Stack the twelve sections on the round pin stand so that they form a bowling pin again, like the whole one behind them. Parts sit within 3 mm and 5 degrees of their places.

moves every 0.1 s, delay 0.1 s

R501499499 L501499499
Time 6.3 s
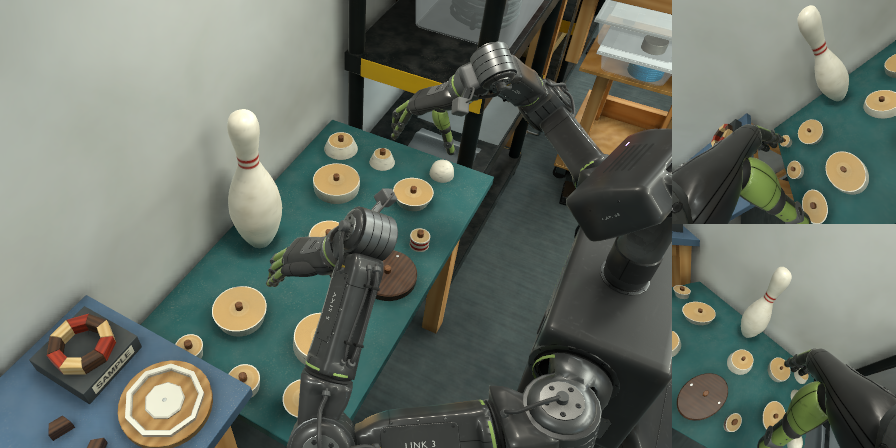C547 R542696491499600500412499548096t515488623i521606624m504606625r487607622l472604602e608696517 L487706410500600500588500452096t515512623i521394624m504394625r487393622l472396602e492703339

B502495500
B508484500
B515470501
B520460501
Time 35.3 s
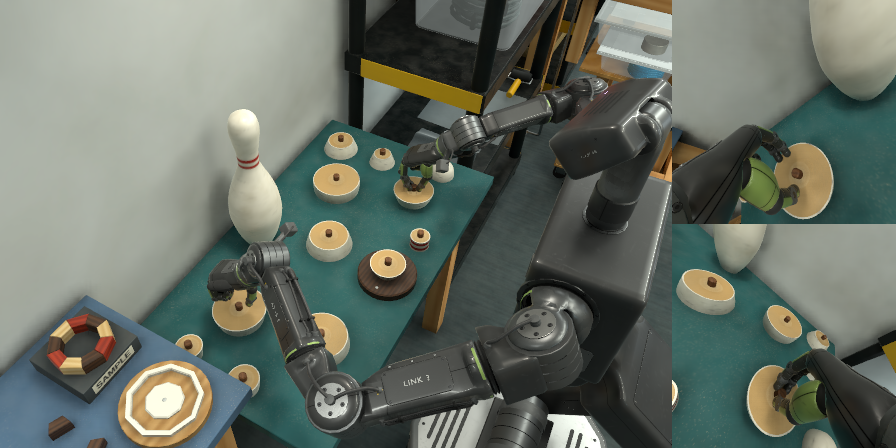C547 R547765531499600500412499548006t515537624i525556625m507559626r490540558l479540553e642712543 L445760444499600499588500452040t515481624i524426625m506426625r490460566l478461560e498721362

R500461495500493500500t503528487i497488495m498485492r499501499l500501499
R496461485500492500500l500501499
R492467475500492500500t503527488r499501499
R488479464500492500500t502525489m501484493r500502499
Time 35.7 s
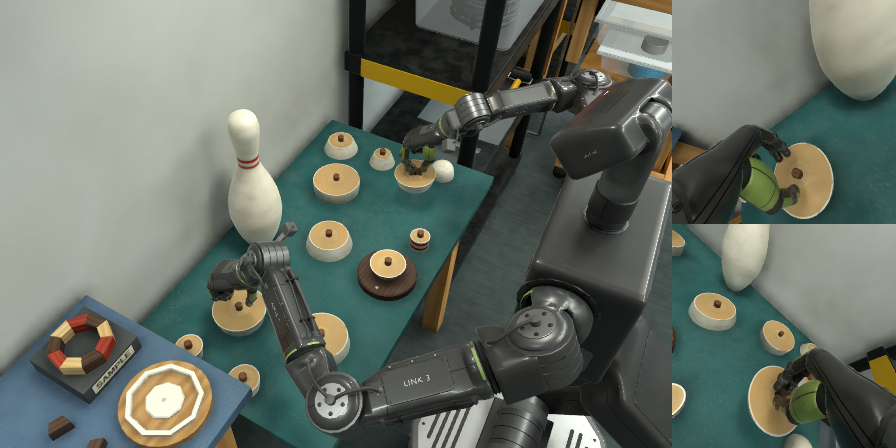C547 R547749528499600500409499541004t516539624i524555625m504559625r490541557l478541552e641708544 L445760444499600499588500452040t515481624i524426625m506426625r490460566l478461560e498721362

R486491457500492500500
R486496455500491500500
R487497455500491500500m501483491
R487499454500492500500
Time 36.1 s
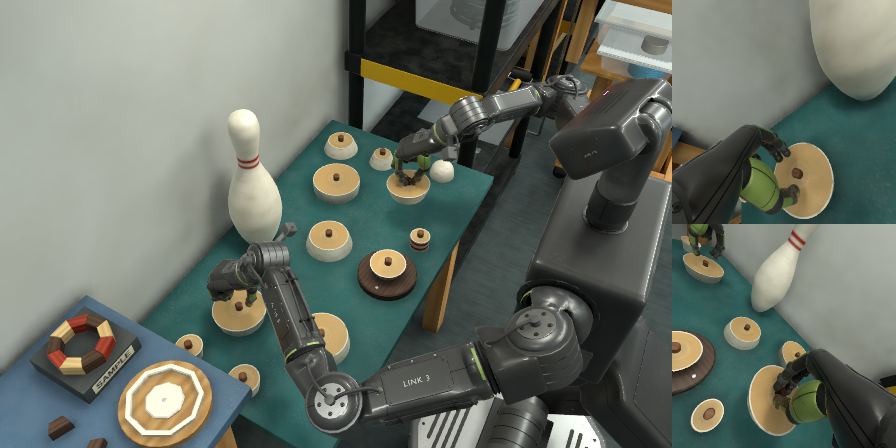C547 R540744511499600500404499528004t516539624i524555624m505560626r490543556l478542551e627713545 L445760444499600499588500452040t515481624i524426625m506426625r490460566l478461560e498721362

R487501453500492500500
R487500454500492500500t501525489i496490496m498484492
R488500456500492500500
R488499459500492500500
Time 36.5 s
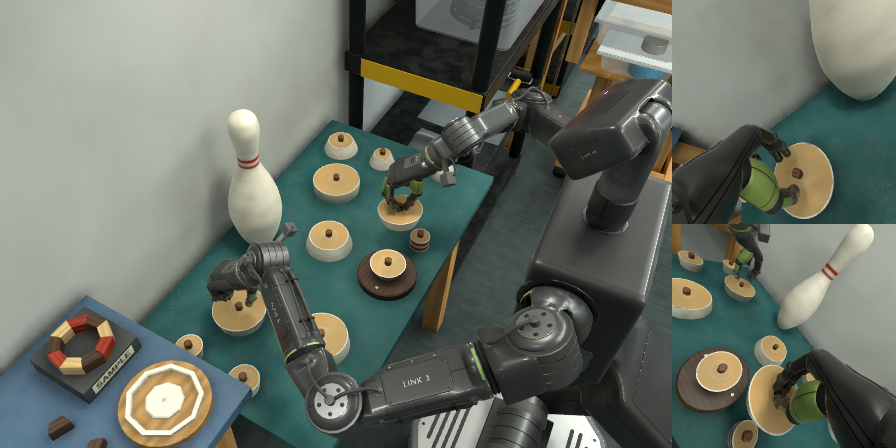C547 R534744491499600500401499516004t516539624i525555624m507561626r490543556l478542551e608719541 L445760444499600499588500452040t515481624i524426625m506426625r490460566l478461560e498721362

R489500464500493500500t502524489m500481490
R491502469500495501500
R494505475499497501500m499483491
R497508484i499492497
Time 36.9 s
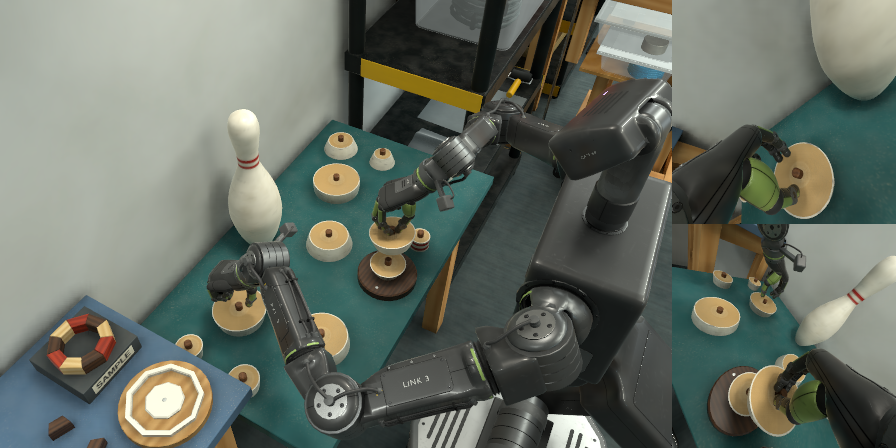C547 R528745475499600500400499506005t515538624i523554624m510562626r490543556l478542551e592721535 L445760444499600499588500452040t515481624i524426625m506426625r490460566l478461560e498721362

R500510492t504526488i499494497m496480489
R501507497
R501504499t501523490i499494497
Rt502522491i499495498m494478489
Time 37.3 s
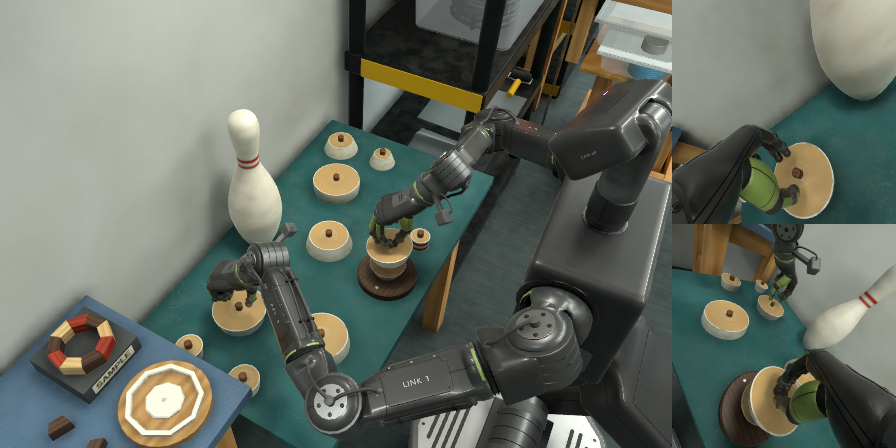C547 R527749470499600499400499505001t516540623i522549622m511563626r490543556l478542551e590724532 L445760444499600499588500452040t515481624i524426625m506426625r490460566l478461560e498721362

hold
hold
R501498500501500500500
hold
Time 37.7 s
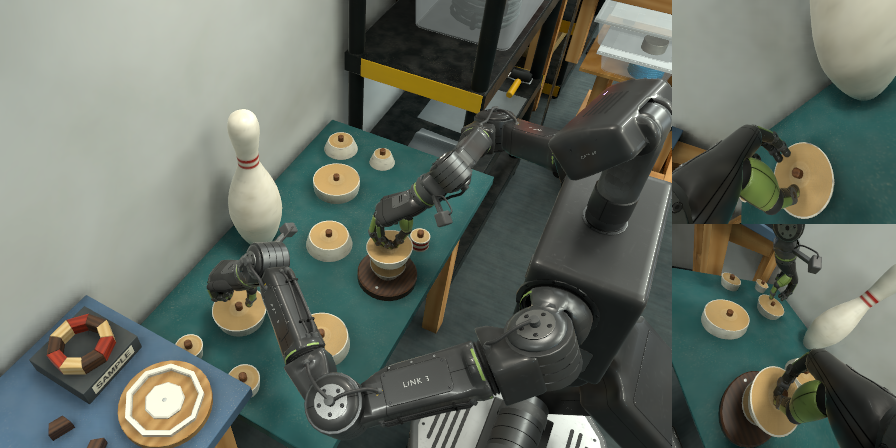C547 R527750470499600499400499505000t516539624i522546621m511563626r490543556l478542551e590725532 L445760444499600499588500452040t515481624i524426625m506426625r490460566l478461560e498721362

R501499499501500501500t503523490m494478489
R501500498502500503500
R502500497502500504500
R503500496503500505500
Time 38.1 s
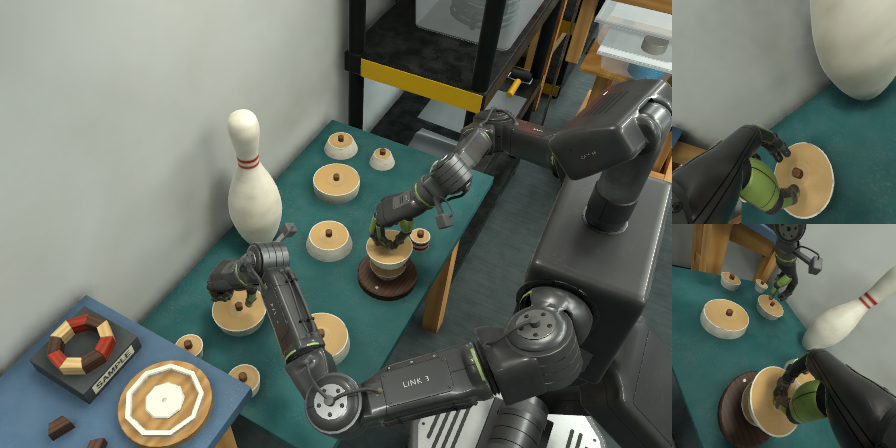C547 R527750470497600501400497505000t516539624i522546621m511563626r490543556l478542551e589725532 L445760444499600499588500452040t515481624i524426625m506426625r490460566l478461560e498721362

R502500497503500504500t504523490m494477488
R501500498502500503500
R500501498
R500501499
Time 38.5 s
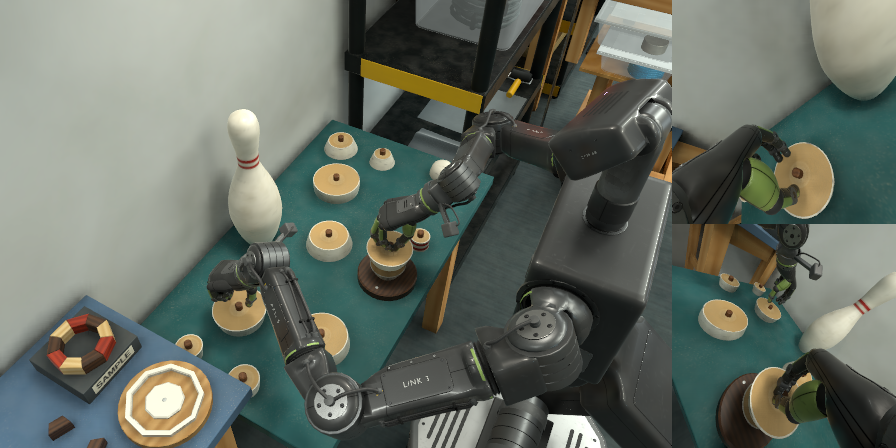C547 R527751469491599505401491505000t519539624i522547621m506560626r490543556l478542551e589726531 L445760444499600499588500452040t515481624i524426625m506426625r490460566l478461560e498721362

R501501500t499523490m500482491
R501501500
R501501499
R500501499t497522490
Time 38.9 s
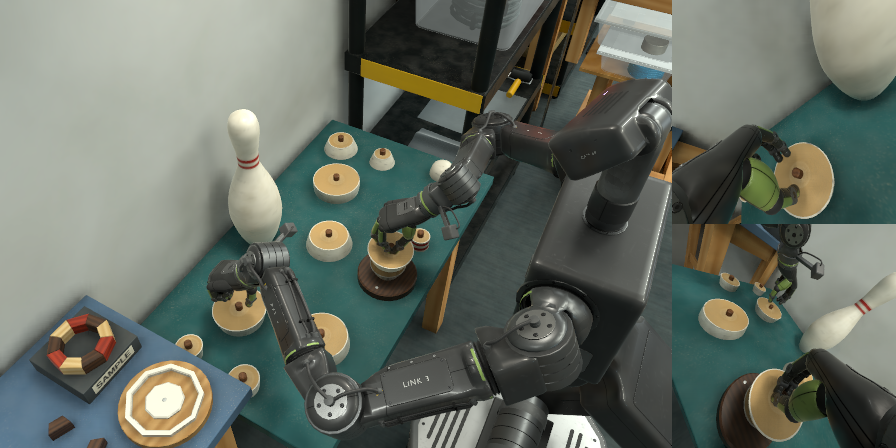C547 R527752469491599505401491505000t521540624i522548622m504557625r490543556l478542551e589726531 L445760444499600499588500452040t515481624i524426625m506426625r490460566l478461560e498721362

R500502499
R501499500t495522490
hold
Rt502521489i498493497m501497499
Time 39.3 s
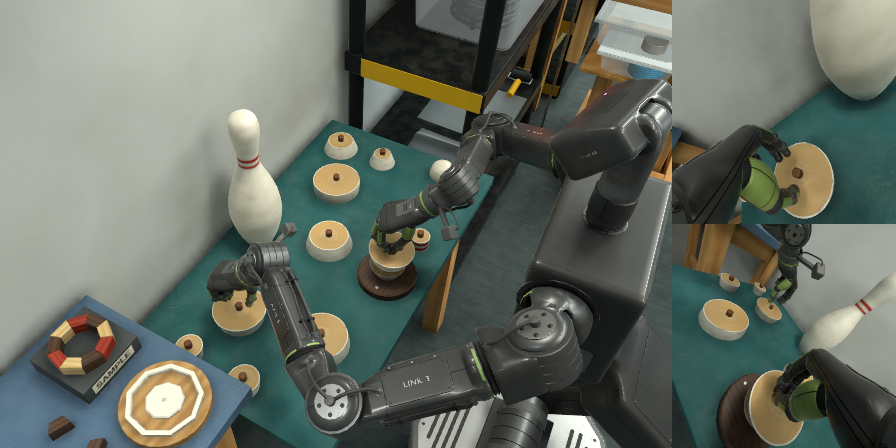C547 R527752468491599505401491505000t516545622i523550623m504547620r490543556l478542551e589726531 L445760444499600499588500452040t515481624i524426625m506426625r490460566l478461560e498721362

R501499500t503520490
hold
Rm500497499
Ri498490496
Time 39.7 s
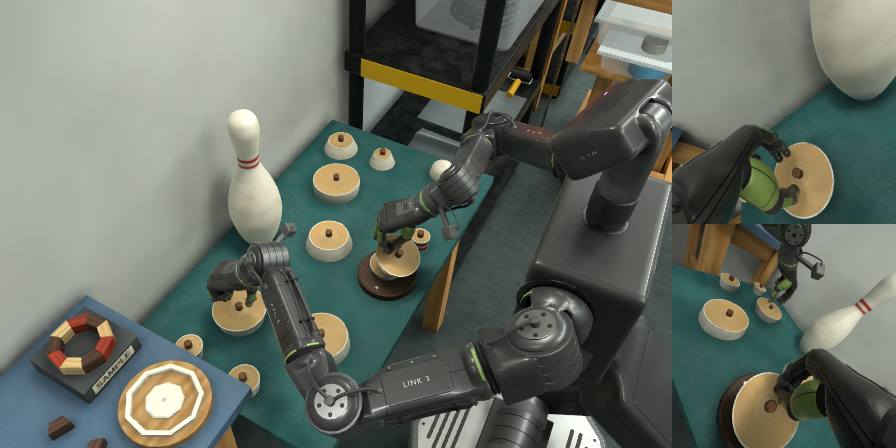C547 R527752468491599505401491505000t516547621i523552623m505547621r490543556l478542551e589726531 L445760444499600499588500452040t515481624i524426625m506426625r490460566l478461560e498721362

R501500500i498490496
hold
Rm500496498
hold
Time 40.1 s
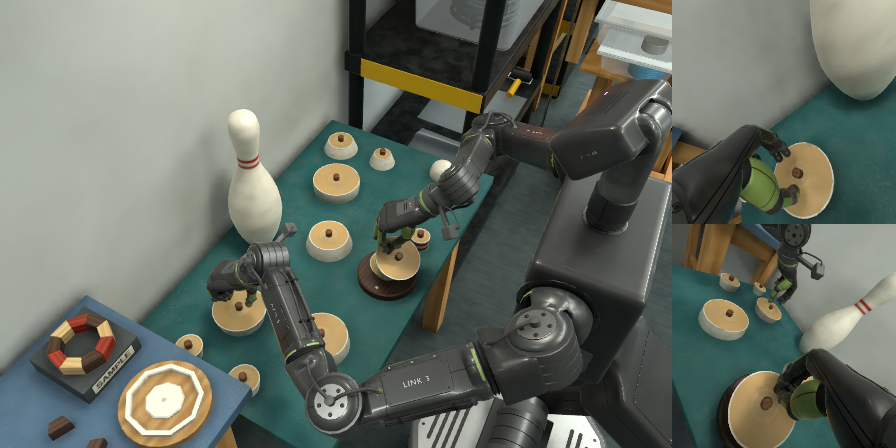C547 R527752468491599505401491505000t516548621i523552624m505547621r490543556l478542551e589726531 L445760444499600499588500452040t515481624i524426625m506426625r490460566l478461560e498721362

hold
hold
hold
R501500499
hold
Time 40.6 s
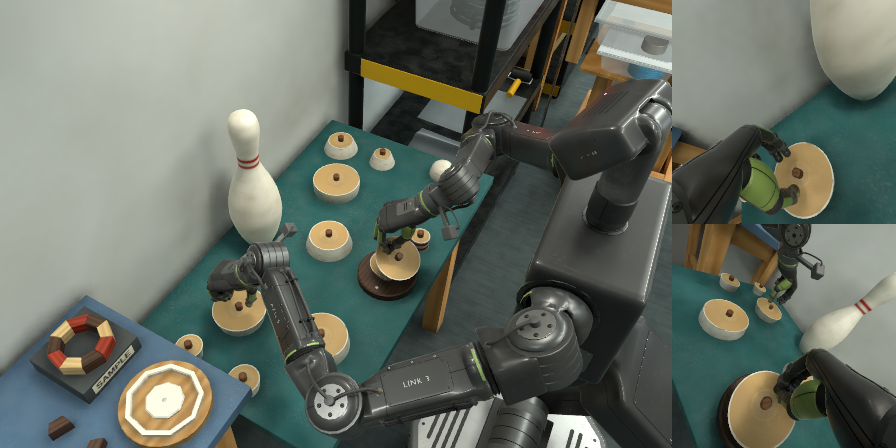C547 R527752468491599505401491505000t516548621i523552624m505547621r490543556l478542551e589726531 L445760444499600499588500452040t515481624i524426625m506426625r490460566l478461560e498721362

R501500499
R502500499
hold
hold
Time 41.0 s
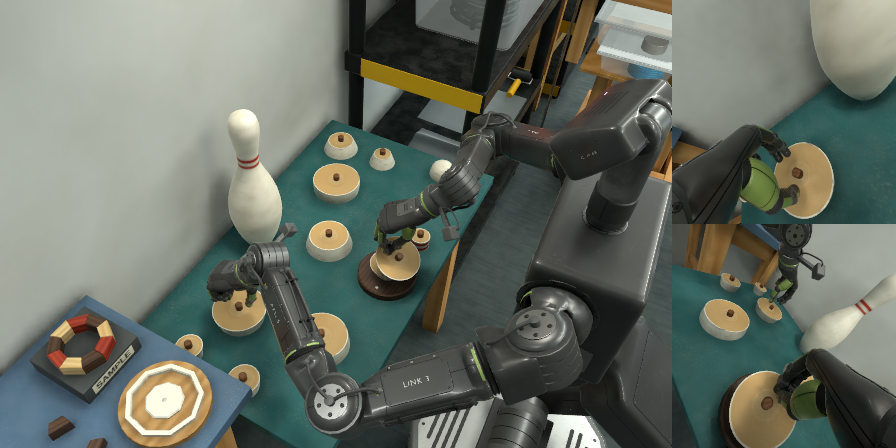C547 R527752468491599505401491505000t516548621i523552624m505547621r490543556l478542551e589726530 L445760444499600499588500452040t515481624i524426625m506426625r490460566l478461560e498721362

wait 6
R501500500
hold
hold
Lt505498501i500496500
Lt528485499i501481499m500487503r500501507l501500501
Lt548464487i502458493m500462502r498492534l500501514
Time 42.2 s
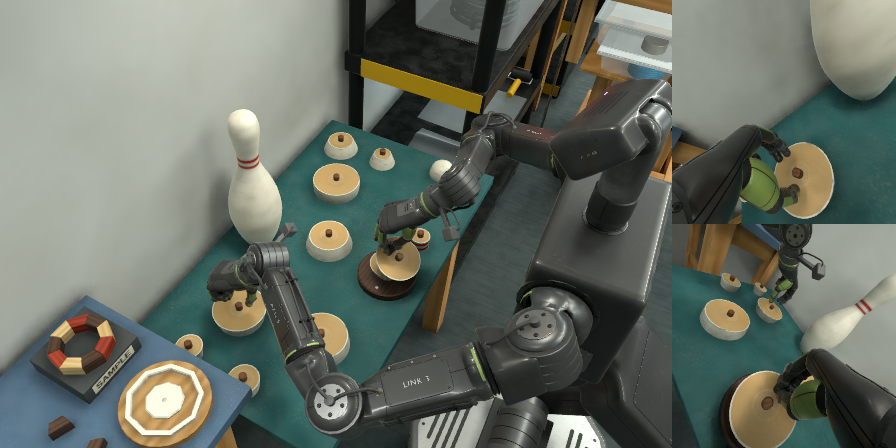C547 R527752468491599505401491505000t516548621i523552624m505547621r490543556l478542551e589726530 L445760444499600499588500452040t518480625i524424625m506426625r490460566l478461560e498721362

Lt548445469i503442478m499439490r495451554l492479540
Lt523436456i501456478m498441479r492406532l482436537
Lt495447460i500475482m498464481r492404498l478418510
Lt486468476r498439477l485439489
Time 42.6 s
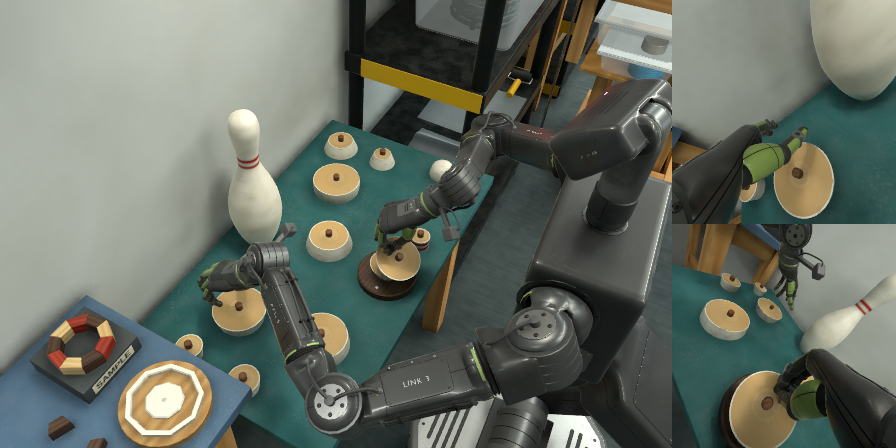C547 R527752468491599505401491505000t516548621i523552624m505547621r490543556l478542551e589726530 L445760444499600499588500452041t572418590i526366606m505360614r483394621l467424605e498721362

Lt490487491i500498498m500498499l495476486
Lt497502505i501507506m500526515r502505504l500497497
Lt493512514i503514512m500580511r504554522l504523513
Lt484519518i503525517m501602471r506598498l514565508
